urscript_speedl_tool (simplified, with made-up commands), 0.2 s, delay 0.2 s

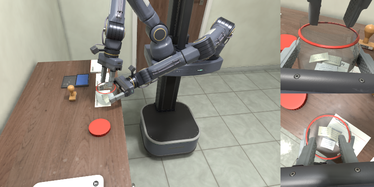R -136 505 702, -19 94 -28, -74 5 67, 39. L -139 566 696, -83 9 -55, -55 0 83, 95. Camera 630, 2 63 78, 100 -3 0

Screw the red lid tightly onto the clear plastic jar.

right: speedl(in_tool([0.003, -0.001, -0.001, 0.00, 0.00, 0.00]), a=5)
right: rq_move(164)
left: speedl(in_tool([-0.002, 0.000, 0.003, 0.00, 0.00, 0.00]), a=5)
left: rq_move(55)
